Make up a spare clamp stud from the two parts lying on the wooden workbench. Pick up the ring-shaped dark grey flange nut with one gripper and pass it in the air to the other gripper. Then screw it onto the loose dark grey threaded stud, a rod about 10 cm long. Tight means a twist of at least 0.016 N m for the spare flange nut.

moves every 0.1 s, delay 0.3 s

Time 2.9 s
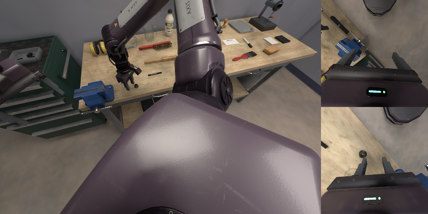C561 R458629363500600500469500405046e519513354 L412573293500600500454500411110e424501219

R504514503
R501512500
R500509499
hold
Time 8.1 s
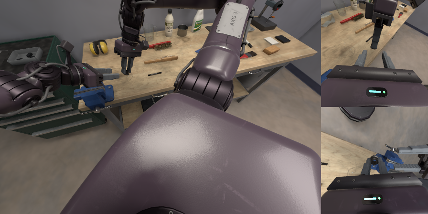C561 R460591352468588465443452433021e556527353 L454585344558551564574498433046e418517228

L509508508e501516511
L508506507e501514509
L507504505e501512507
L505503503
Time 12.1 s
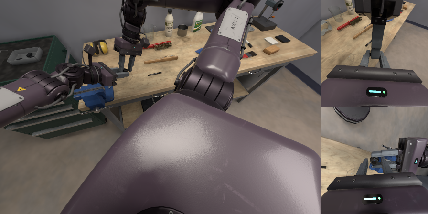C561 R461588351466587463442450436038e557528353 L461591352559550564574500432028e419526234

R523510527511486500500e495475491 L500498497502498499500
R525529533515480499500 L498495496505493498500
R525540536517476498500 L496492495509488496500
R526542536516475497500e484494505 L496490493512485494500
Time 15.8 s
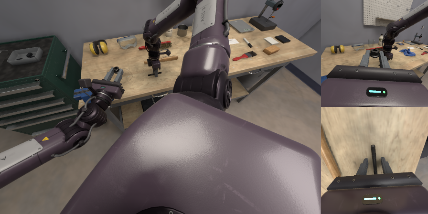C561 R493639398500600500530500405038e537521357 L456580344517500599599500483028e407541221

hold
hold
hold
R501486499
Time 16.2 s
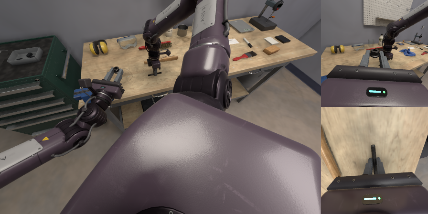C561 R492639398500600500530500405011e537521357 L456580344517500599599500483028e407541221

R500472498500499501500
R498464494500494504500e509481490
R497463489499486507500
R492471482499473513500
R488482476500461520500
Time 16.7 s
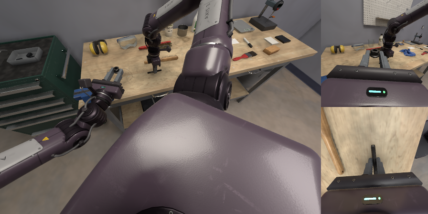C561 R492629397498600500534500406011e541516354 L456580344517500599599500483028e407541221

R486488473503456524500e527494485
R486488472506456525500e522493485
R486487471510457526500e520495486
R485486470513458528500e518499489
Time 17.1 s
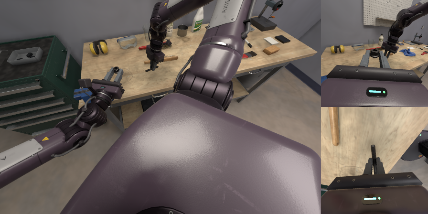C561 R487620388472596492576517437011e553510347 L456580344517500599599500483028e407541221

R486486471517461530500e516501491
R486486472520463531500
R487485472523466531500
R487485472526469532500
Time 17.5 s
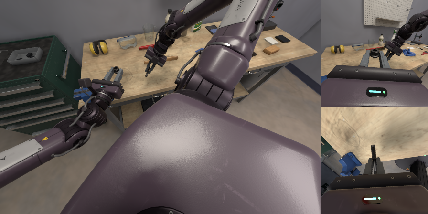C561 R481614376442580482581558498011e562508341 L456580344517500599599500483028e407541221

R487485472529472533500
R487484472531476534500
R488484472533480535500
R489484472534483535500
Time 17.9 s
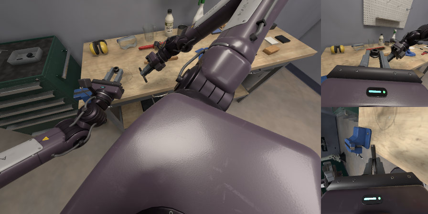C561 R475608364420554474533576556011e566511340 L456580344517500599599500483028e407541221

R489483473536486535500
R488483473536490535500
R482486475528495528500
R474489478520498520500
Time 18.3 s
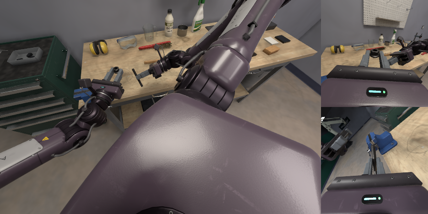C561 R470601352407521470479538590011e566520345 L456580344517500599599500483028e407541221

R471492483511499511500
R474494488
R485497493
hold
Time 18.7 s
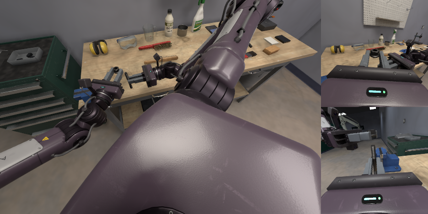C561 R459597343405500468468500595011e564531350 L456580344517500599599500483028e407541221

hold
R501499499
R500498499
R499495500
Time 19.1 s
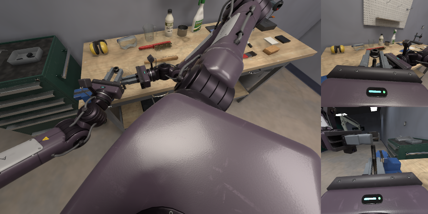C561 R455596341405500468468500595011e564533351 L456580344517500599599500483028e407541221

R499493500
R500493499
R501494499
R501494498
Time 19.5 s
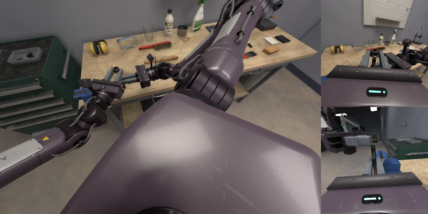C561 R455595342405500468468500595011e564532350 L456580344517500599599500483028e407541221

R500494498
R500495499
R500495498500499500500 L501500498500501500500
R501496498500494500500 L501500498500507500500
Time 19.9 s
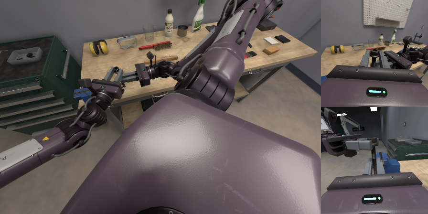C561 R455593342405500468468500595011e565530350 L456580344517500599599500483028e407541221

R500497498500488501500 L502501498500514501500
R499497498500483501500 L501502499500520501500
R500498498500480500500 L502502498499524500500
R501498497500478500500 L503502497499527501500e504503509
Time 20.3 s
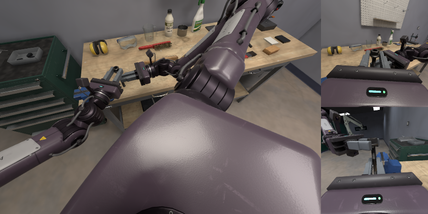C561 R455592342409500459459500591011e564531350 L456579344527499596596500473028e406540220

R501498497500477501500 L503501497499528501500
R501498498500477501500 L503501497499527501500
R501498498501478500500 L503501497500526501500
R501498498501482500500 L502501497500522500500
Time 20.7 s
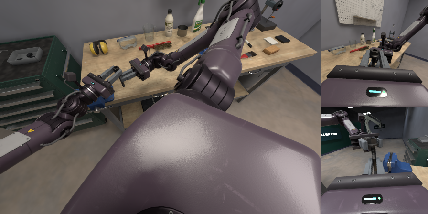C561 R455592341427500432432500573011e562540354 L457580344563499578578500437028e408542223

R501498498500486500500 L502501496500517500500
R501501498500492500500 L502501496500510501500
R502504498
R502505498
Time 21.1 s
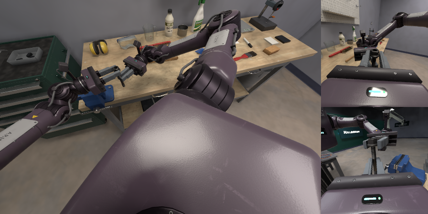C561 R455592341449500414414500551011e557549356 L458580343584499554554500416028e413553230

hold
hold
hold
R501499499 L501496498500501499515
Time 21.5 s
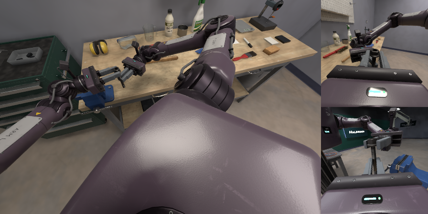C561 R455593341451499413413499549011e556551356 L458581343586501551551500414028e413554231

R501497498 L501496497500501499510
R501497498 L502497497
L502498498500499500500
L502497499500492500500
L501496500500483500500
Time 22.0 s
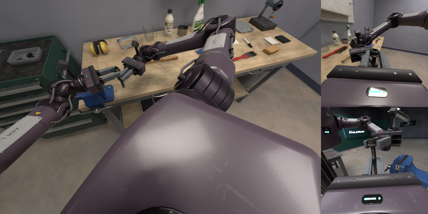C561 R455593341451500413413500549011e556550356 L457580343586500551551500414028e413554231

L500494500501477500500
L500494500500474500500e491473484
L500495500500475500500e495479488
L499496500500480500462e498488494
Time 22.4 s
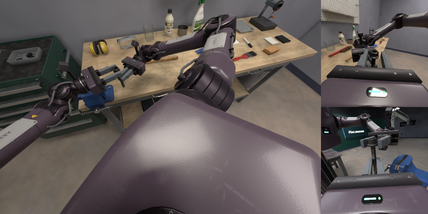C561 R455593341451500413413500549011e556550356 L458579343576500565565500424038e409544225

L499498500500488500500
R501499499
hold
hold
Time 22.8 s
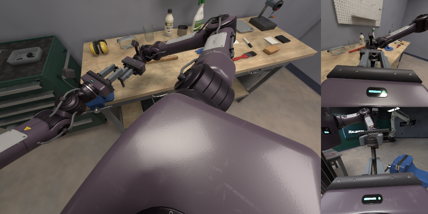C561 R455592341451500413413499549011e556550356 L457577344550500586586500450026e407537221

hold
L501498498500500500515
L501498498500500500506
hold
hold
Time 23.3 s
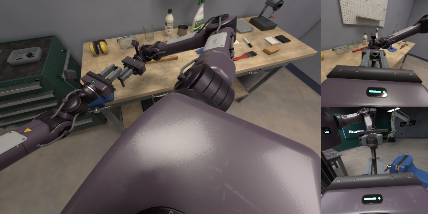C561 R455592341451500413413500549011e556550356 L457577344549500587587500451026e408537221

hold
R501498498
hold
L501498498
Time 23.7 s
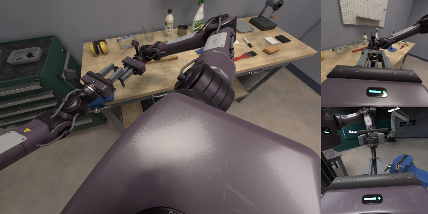C561 R455593341451500413413500549011e556550356 L458577344549500587587500451032e407537221

L501496498501500500468
hold
hold
hold
hold
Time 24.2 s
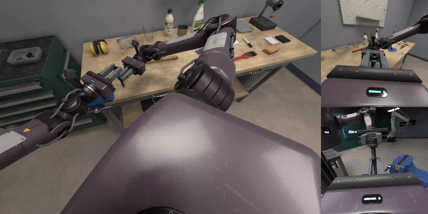C561 R455592341451500413413499549011e556550356 L457577344549500587587500451022e407537221

hold
R501499499500500500514
R501499499500500500508
hold
L501498498
R501499498
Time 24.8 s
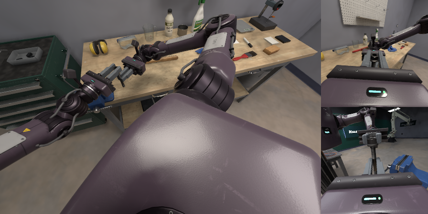C561 R455592341451500413413499549011e556550356 L457577344549500587587500451021e407537221

L500499499500500500500
hold
hold
R501495498
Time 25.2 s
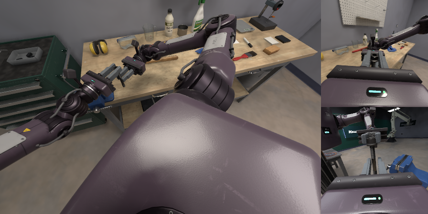C561 R455592341451500413413500549019e556550356 L458576344549500587587500451021e407537221

R501488498
R501483498
R501482497
R503485496
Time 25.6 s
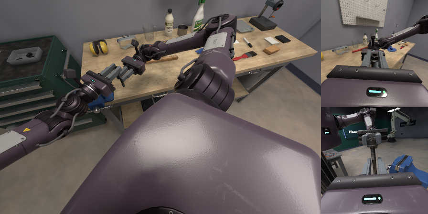C561 R455590341451500413413500549019e557549356 L458576344549500587587500451021e408537221

R506492496
R504498492
R498500487
R492500480
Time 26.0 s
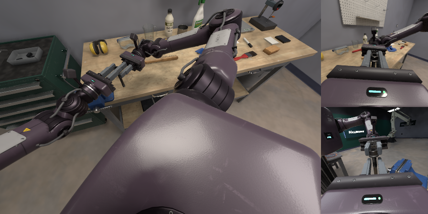C561 R456585340451500413413500549019e558546355 L458576344549500587587500451021e407537221

R486499472
R486499471
R489499476
R491499487
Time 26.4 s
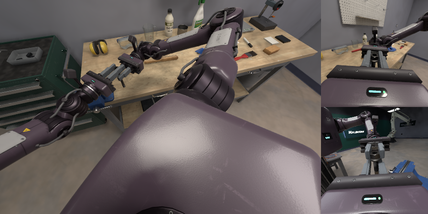C561 R452585333451500413413500549019e558546355 L458577344549500587587500451021e407537221

R489500498
R492500507
R501499511
R510499518
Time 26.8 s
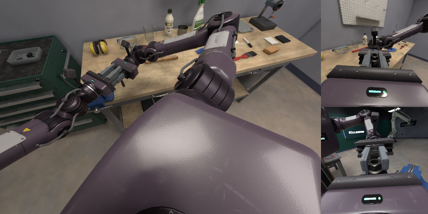C561 R447585328451500413413500549019e556550357 L457576345549500587587500451021e407537221

R516499524
R516499525
R513499521
R512500512
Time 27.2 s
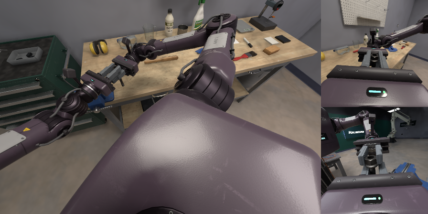C561 R450585335451500413413499549020e557549356 L457576345548500588588501452021e408537221

R513499500 L503498496
R510499490
R501499484
R492499480
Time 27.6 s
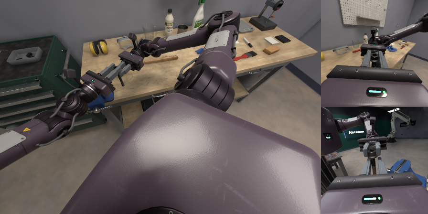C561 R455585341451500413413499549019e558547355 L458576344549500587587500451021e408537221

R486499473
R486499472
R490499477
R491499487
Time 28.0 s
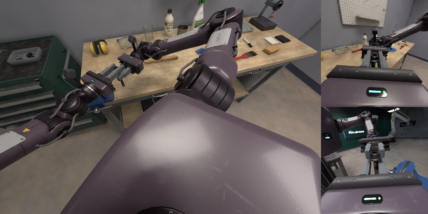C561 R452585333451500413413500549020e558546356 L458576344549500587587500451021e407537221

R489499498
R492499507
R501499511
R510499518
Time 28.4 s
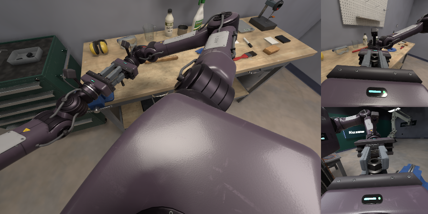C561 R447585328451500413413500549019e556550357 L457576344549500587587500451021e407537221

R516499525
R517499526
R513499521
R511499511
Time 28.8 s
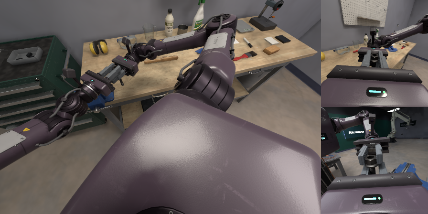C561 R450585335451500413413500549020e557549356 L457576345548500588588501452021e408536221

R513499499
R511499490
R502498485
R492499480
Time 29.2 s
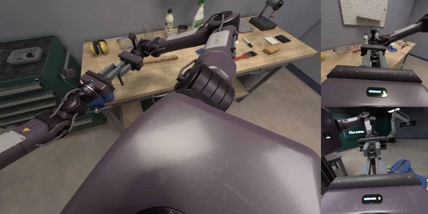C561 R455585341451500413413500549019e558547355 L457576344549500587587500451021e408536221

R486499473
R486499472
R490499477
R491499487
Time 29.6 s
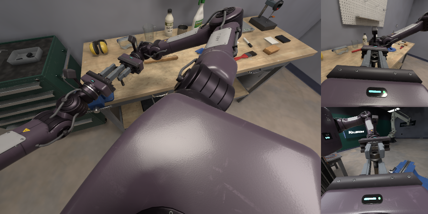C561 R452585333451500413413500549020e558546356 L458576344549500587587500451021e407536221

R489499498
R492499507
R501499511
R510499518
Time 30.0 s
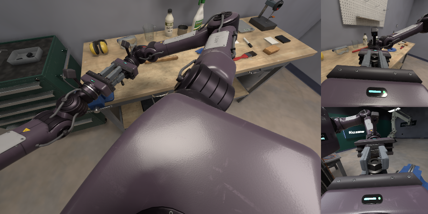C561 R447585328451500413413500549019e556550357 L457576344549500587587500451021e407537221

R516499525
R517499525
R514499521
R512499511
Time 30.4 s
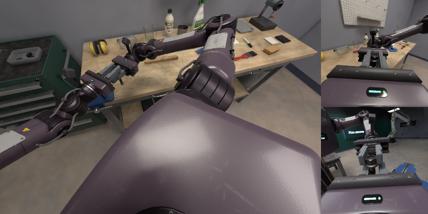C561 R450585335451500413413499549020e557549356 L457576345548500588588501452021e408536221

R513499500
R510499491
R502499485
R493499479
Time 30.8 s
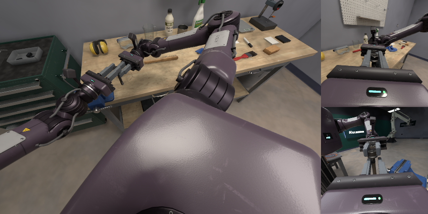C561 R455585341451500413413499549019e558546355 L457576344549500587587500451021e408536221

R487499473
R486499472
R489499476
R491499486
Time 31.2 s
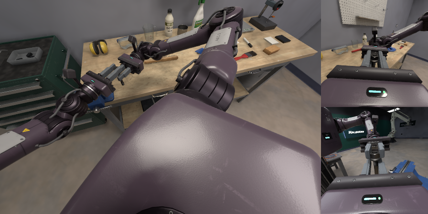C561 R452585333451500413413500549020e558546356 L458576344550500587587500450021e407536221

R489499498
R492499507
R501498512
R510499518
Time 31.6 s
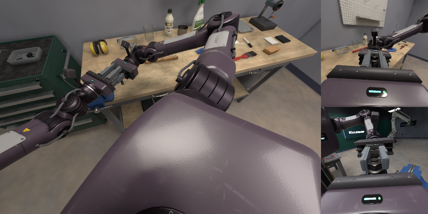C561 R447585328451500413413500549019e556550357 L457576344549500587587500451021e407537221

R516499524
R517499525
R514499521
R509499513
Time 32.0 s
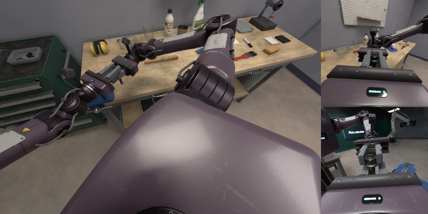C561 R450585335451500413413499549020e557550356 L457576345548500588588501452021e408536221

R504499505
hold
hold
R508499496
